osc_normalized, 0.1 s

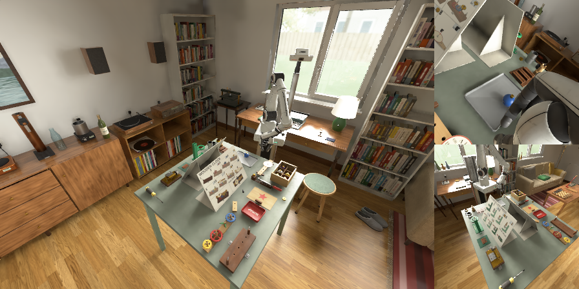R 416 47 136, 11 2 -99, 9 -100 -1, 4, tips 21 48 177, 22 85 178, 9 62 106, -14 57 94, -30 55 85. Base. Camera 1767 191 1064, -76 -34 -56, -40 92 -1

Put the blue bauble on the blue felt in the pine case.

[-0.021, -0.109, -0.004, -0.017, 0.092, -0.042, 0.95, 0.000, 0.000, 0.000, 0.000, 0.000, 0.000, 0.000, 0.000, 0.000, 0.000, 0.000, 0.000, 0.000, 0.000, 0.000, 0.000, 0.000, 0.000]
